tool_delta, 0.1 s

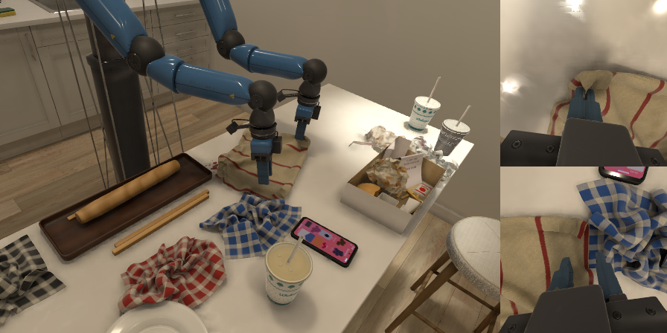R 93 567 671, 15 98 -14, -24 -10 -97, 34. L 222 587 919, 0 100 0, -29 0 -96, 3. Base. Camera 1560, 6 63 78, 100 -9 0

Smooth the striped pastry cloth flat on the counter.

R500500500 L517493497500501502497 B500500500
